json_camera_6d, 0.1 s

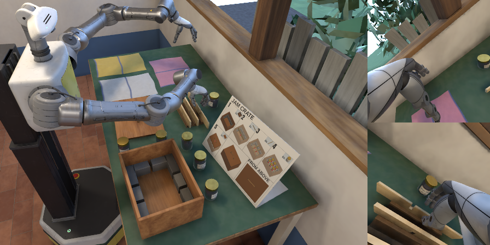R 84 -109 1550, -2 73 68, 94 -22 26, 30, tips 15 28 134, 25 73 135, 6 74 135, -11 74 131. L 7 -488 1615, -2 73 68, -96 17 -22, 104, tips 9 10 133, 25 -112 135, 6 -113 135, -11 -113 131. Base. Camera 1046, 2 -73 -68
{"right": {"position": [0.084, -0.109, 1.550], "rotation": [-0.342, -0.645, 0.684, 0.939, -0.217, 0.265], "gripper": 0.030, "thumb": [0.015, 0.028, 0.134], "index": [0.025, 0.073, 0.135], "middle": [0.006, 0.074, 0.135], "ring": [-0.011, 0.074, 0.131]}, "left": {"position": [0.007, -0.488, 1.615], "rotation": [0.279, 0.657, -0.700, -0.960, 0.175, -0.218], "gripper": 0.104, "thumb": [0.009, 0.010, 0.133], "index": [0.025, -0.112, 0.135], "middle": [0.006, -0.113, 0.135], "ring": [-0.011, -0.113, 0.131]}, "base": [0.000, 0.000, 0.000]}

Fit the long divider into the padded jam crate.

{"right": {"position": [0.083, -0.097, 1.561], "rotation": [-0.342, -0.645, 0.683, 0.940, -0.218, 0.264], "gripper": 0.030, "thumb": [0.015, 0.027, 0.134], "index": [0.025, 0.073, 0.135], "middle": [0.006, 0.073, 0.135], "ring": [-0.011, 0.074, 0.131]}, "left": {"position": [0.007, -0.488, 1.615], "rotation": [0.279, 0.657, -0.701, -0.960, 0.175, -0.218], "gripper": 0.104, "thumb": [0.009, 0.010, 0.133], "index": [0.025, -0.112, 0.135], "middle": [0.006, -0.113, 0.135], "ring": [-0.011, -0.113, 0.131]}, "base": [0.000, 0.000, 0.000]}
